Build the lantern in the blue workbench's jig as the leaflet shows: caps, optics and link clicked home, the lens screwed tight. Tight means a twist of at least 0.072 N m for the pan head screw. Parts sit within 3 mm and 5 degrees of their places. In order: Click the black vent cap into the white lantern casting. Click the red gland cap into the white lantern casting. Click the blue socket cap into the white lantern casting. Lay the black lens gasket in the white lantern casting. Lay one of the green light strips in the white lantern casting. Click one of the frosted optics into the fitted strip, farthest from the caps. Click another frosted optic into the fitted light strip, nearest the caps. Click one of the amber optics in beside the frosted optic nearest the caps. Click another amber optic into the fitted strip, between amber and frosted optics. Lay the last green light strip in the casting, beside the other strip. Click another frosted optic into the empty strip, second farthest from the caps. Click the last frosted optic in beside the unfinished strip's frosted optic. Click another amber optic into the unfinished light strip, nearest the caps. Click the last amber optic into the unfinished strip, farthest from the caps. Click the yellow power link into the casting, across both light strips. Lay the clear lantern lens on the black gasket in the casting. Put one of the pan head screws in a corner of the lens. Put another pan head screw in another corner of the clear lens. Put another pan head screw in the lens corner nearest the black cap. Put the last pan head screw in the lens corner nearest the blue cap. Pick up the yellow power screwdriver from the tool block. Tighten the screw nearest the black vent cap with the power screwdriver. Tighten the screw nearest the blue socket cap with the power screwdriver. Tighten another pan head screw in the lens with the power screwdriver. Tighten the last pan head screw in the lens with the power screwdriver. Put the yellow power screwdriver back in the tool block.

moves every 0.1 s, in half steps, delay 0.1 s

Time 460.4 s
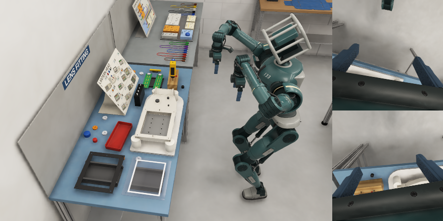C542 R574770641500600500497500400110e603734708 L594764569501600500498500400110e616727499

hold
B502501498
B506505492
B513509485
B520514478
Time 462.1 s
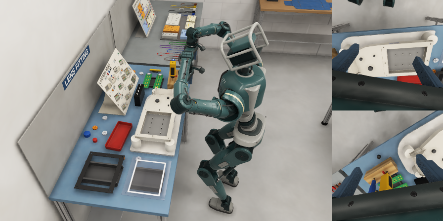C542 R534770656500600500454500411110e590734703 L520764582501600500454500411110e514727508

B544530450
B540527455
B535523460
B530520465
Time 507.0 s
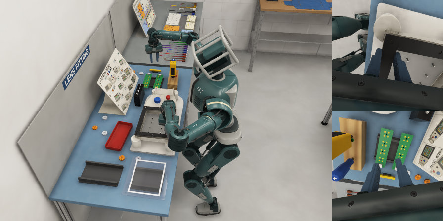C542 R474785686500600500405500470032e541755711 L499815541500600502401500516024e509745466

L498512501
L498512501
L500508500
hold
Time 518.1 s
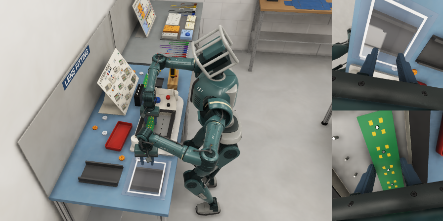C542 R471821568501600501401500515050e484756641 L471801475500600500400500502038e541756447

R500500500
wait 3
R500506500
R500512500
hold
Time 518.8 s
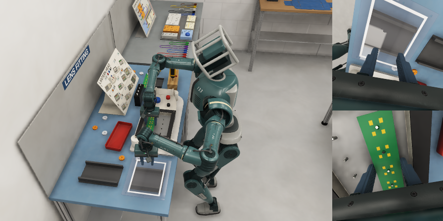C542 R471822568500600501401500515050e484756641 L471801475500600500400500502038e541756447

R500506500
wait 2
R500506500500500500514
R500506500500500500508
hold
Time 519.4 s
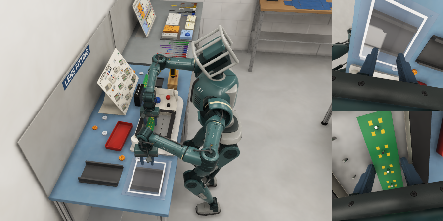C542 R470822568500600500401500515056e484757641 L471801475500600500400500502038e541756447

hold
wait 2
R506486500
R506464498
R500442500
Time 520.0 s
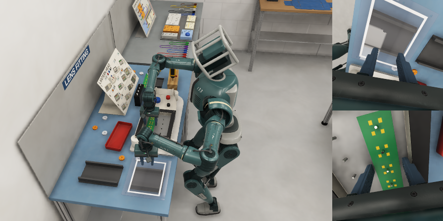C542 R471821568501600501401501515058e484756641 L471801475500600500400500502038e541756447

R498434501
R498442501
R500458500
R500478500
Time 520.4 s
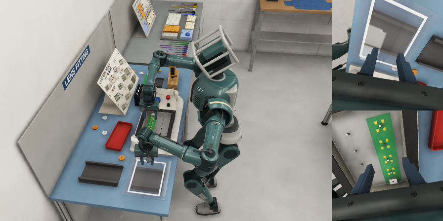C542 R471808568500600501401500515058e485750642 L471801475500600500400500502038e541756447

hold
hold
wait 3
R502502499
hold
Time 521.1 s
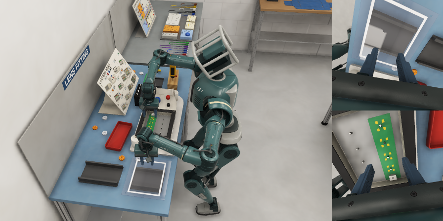C542 R471805568500600501401500515058e485748642 L471801475500600500400500502038e541756447

hold
hold
B500500503
B500500511
B500500523
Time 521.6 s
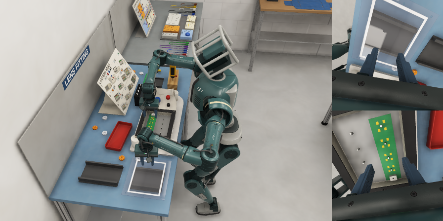C542 R471806567500600501401500514058e485748641 L472801475500600500400500501038e541756447

B500499535
B499499546
B499499555
B500499562
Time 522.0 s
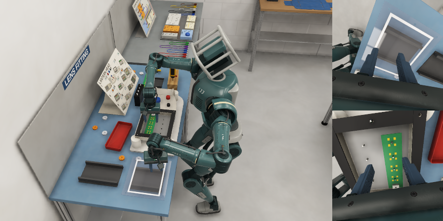C542 R474806555500600501400500502058e479748632 L485801464500600500401500489038e555756445

B500499568
B499499572
B499498575
B500498574
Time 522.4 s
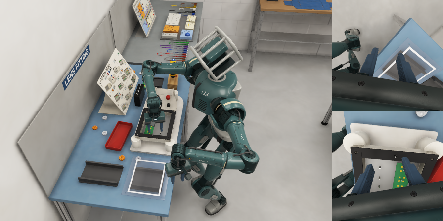C542 R481806535500600501402500480058e470748612 L512801448499600500405500468038e584756445

B500499572
B499499569
B499499562
B500499555
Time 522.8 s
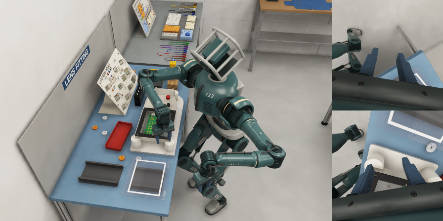C542 R494806517500600501409500460058e466748589 L543801439499600500414500448038e614756451

B500499545
B500499534
B500500523
B500500511
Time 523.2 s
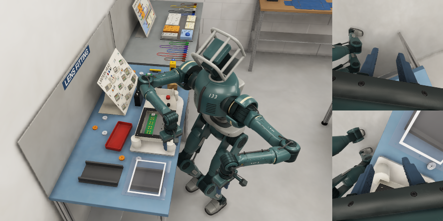C542 R502806508500600501415500448058e466748574 L561801436499600500422499438038e632756459

hold
hold
hold
hold
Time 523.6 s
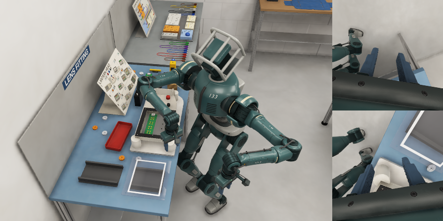C542 R503806507500600501415500447058e466748572 L562801436499600500422500437038e634756460

R500484500
R495472504500500500488
R464478519500504500500
R435490537500508500500
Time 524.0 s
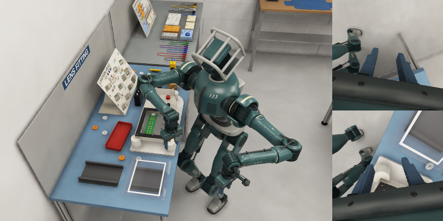C542 R502802508500600501415500447051e466747573 L563801436499600500423500437038e634756460

R415502548500512500500
R410508552500516500500
R412512551500518500500
R412514549500518500500
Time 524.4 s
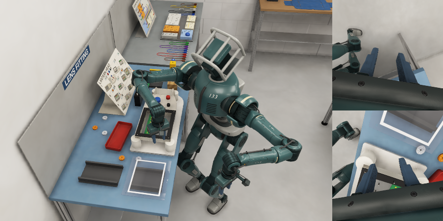C542 R483802518500600500410500457046e457748587 L562801436499600500422500437038e634756460

R410516552502518499500
R410516552503520501500
R412516549501518502500
R412516549500518500500
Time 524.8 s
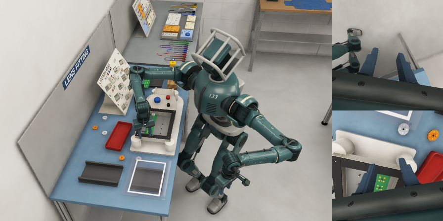C542 R463806529500600501405500470046e452751602 L562801436499600500423500437038e634756460

R410518552500518500500e493506556
R410518552501518502500
R413518549501518502500
R412520549500518500500
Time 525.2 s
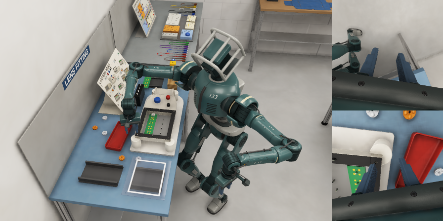C542 R443810541500600500401500484046e450753614 L563801436499600500423500437038e634756460

R412520549500518500500
R414522551501518502500
R412524551501518502500
R414524551500518500500
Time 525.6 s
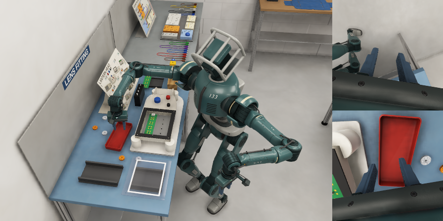C542 R424815552500600500400500498046e450757622 L562801436499600500423500437038e634756460

R414528551500520500500
R415530548501518502500
R418534545501516502500
R430538541501512502500
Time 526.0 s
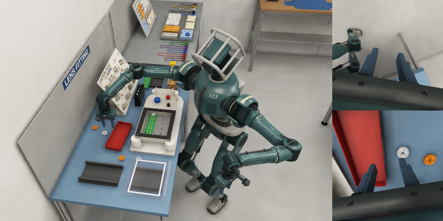C542 R404821563500600500401500512046e449760623 L562801436499600500423500437038e634756460

R456540525
R480538509499502503500
R494522502
R500506500500500500500
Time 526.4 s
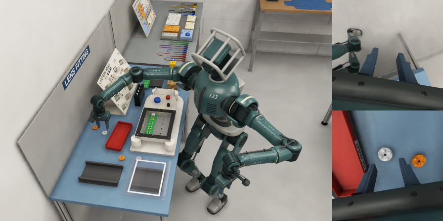C542 R396829568500600500401500517046e449765620 L562801436499600500423500437038e634756460

hold
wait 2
R500500500
R499502498
R499514492
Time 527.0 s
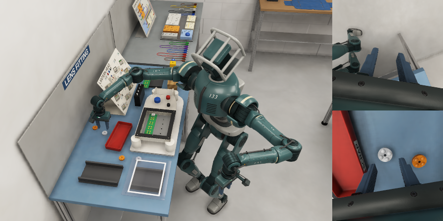C542 R396829568500600500401500516046e449765620 L562801436499600500423500437038e634756460

R499526485
R498532490
R501534496
R500532500
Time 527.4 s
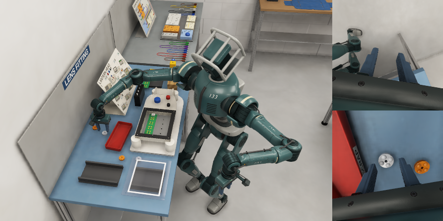C542 R396834565500600500401500516046e449768617 L562801436499600500423500437038e634756460

R500526500
R500516500
hold
hold
